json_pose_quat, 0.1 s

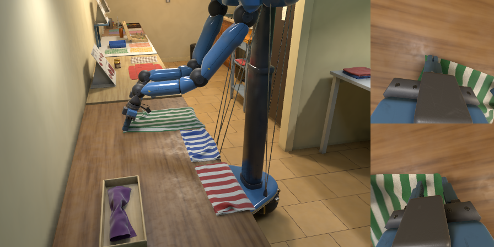R 635 -118 831, 41 0 -91, -1 -100 0, 48. L 683 95 818, 41 0 -91, 0 -100 0, 3. Base. Camera 661 1637 1540, -18 -89 -42, -98 21 -2
{"right": {"position": [0.635, -0.118, 0.831], "rotation": [0.000, 0.978, -0.004, 0.211], "gripper": 0.048}, "left": {"position": [0.683, 0.095, 0.818], "rotation": [0.001, -0.978, 0.000, -0.208], "gripper": 0.003}, "base": [0.000, 0.000, 0.000]}

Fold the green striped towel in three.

{"right": {"position": [0.634, -0.116, 0.823]}, "left": {"position": [0.682, 0.094, 0.815], "rotation": [0.000, -0.979, 0.001, -0.206], "gripper": 0.004}}
